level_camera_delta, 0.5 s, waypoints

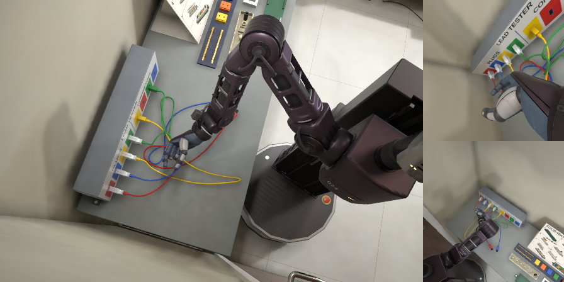R -56 914 188, -34 2 -94, -71 65 27, 19, tips 13 17 105, 13 61 105, 5 36 63, -8 34 55, -18 33 50. Base. Camera 1915, 6 96 27, 100 -6 0

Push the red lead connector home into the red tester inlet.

R530509521517447542501t500500500i500501500m500500501l500500501 B500500500
